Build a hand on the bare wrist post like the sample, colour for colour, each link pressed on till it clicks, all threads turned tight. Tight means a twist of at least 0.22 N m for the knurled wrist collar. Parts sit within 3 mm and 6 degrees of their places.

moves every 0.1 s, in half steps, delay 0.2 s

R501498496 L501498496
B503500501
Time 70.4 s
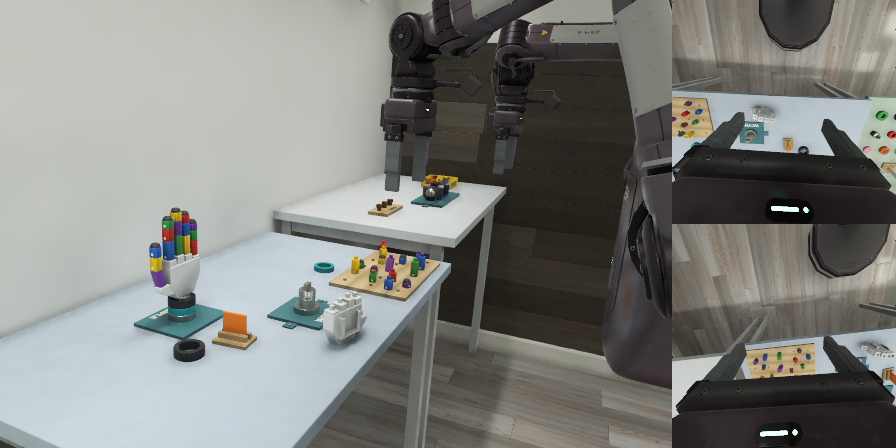C514 R591534547500600500454500411110e647466496 L524530457500600500454500411110e559456376

B510500505
B520499511
B530499516
B538499519
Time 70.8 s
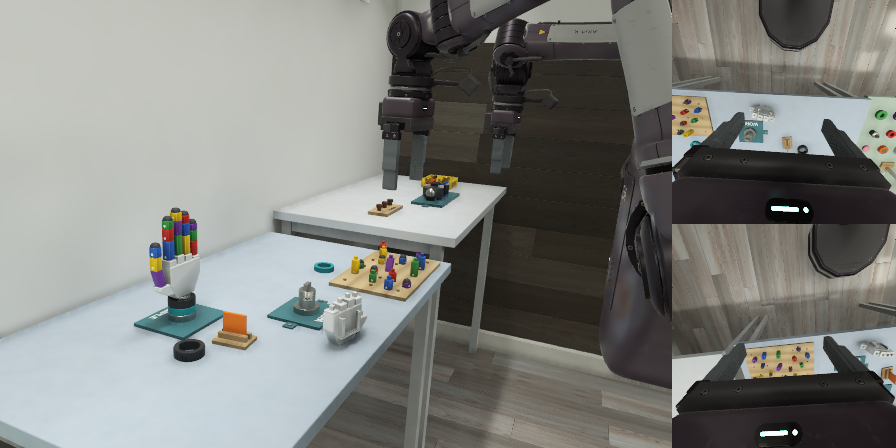C514 R588534548500600500455500411110e644466497 L522529457500600500455500411110e557456377

B544499522
B547498524
B549498525
B548499525
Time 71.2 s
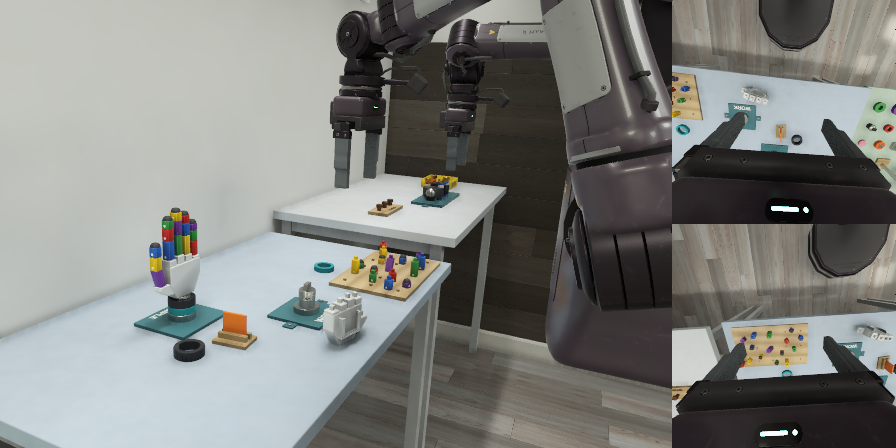C514 R562534555500600500461500408110e624466506 L502530459500600500461500408110e545456381

B546499524
B541499522
B534499518
B526499513
